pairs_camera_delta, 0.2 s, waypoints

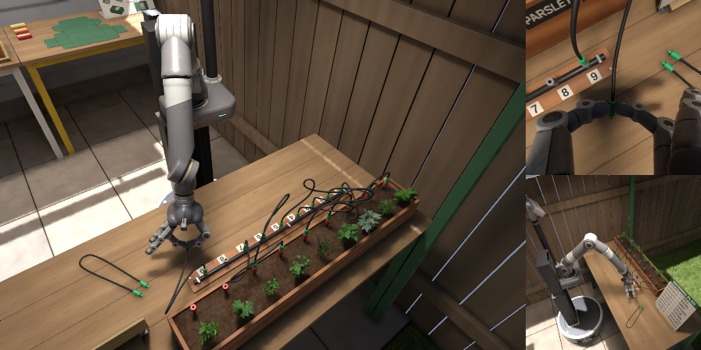R -253 238 1124, -5 90 42, -99 0 -12, 5, tips 0 -17 158, 30 118 163, 0 12 160, -30 118 163. Base. Camera 1873, 4 -71 -70

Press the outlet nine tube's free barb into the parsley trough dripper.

position x=+17 y=-18 z=-21 rotation rx=-11.0 ry=-0.9 rz=-4.7 grip=-5 thumb thumb_x=+0 thumb_y=+3 thumb_z=-1 index index_x=+0 index_y=+3 index_z=-3 middle middle_x=+0 middle_y=-5 middle_z=-2 ring ring_x=+0 ring_y=+3 ring_z=-3 | base forward=+0 left=+0 turn_left=+0.0
